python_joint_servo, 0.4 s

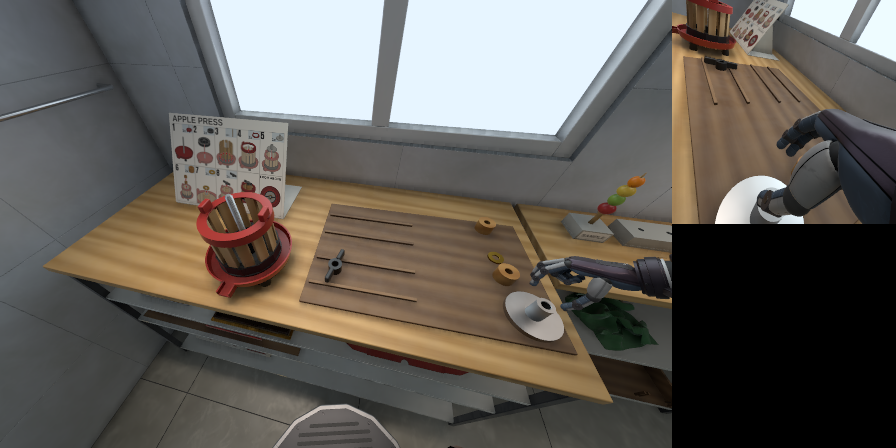R joints 85 102 -97 86 140 -66 -53, 336 -447 108, -10 38 -92, 87 47 10, 47, tips 13 10 104, 20 69 105, 5 70 105, -8 34 56, -18 33 50. Torso joints 599. Base. Camera 131 -7 523, 71 -3 -70, -4 -100 0
arm.servo_j([1.485, 1.772, -1.688, 1.504, 2.447, -1.155, -0.928])
arm.gripper.move(0.047)
arm.move_thumb(0.013, 0.010, 0.104)
arm.move_index(0.020, 0.069, 0.105)
arm.move_middle(0.005, 0.070, 0.105)
arm.move_ring(-0.008, 0.034, 0.056)
arm.move_little(-0.018, 0.033, 0.050)
torso.move(0.599)
base.move(0.000, 0.000, 0.000)

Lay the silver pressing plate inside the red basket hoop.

arm.servo_j([1.480, 1.769, -1.692, 1.466, 2.455, -1.174, -0.946])
arm.move_ring(-0.009, 0.033, 0.056)
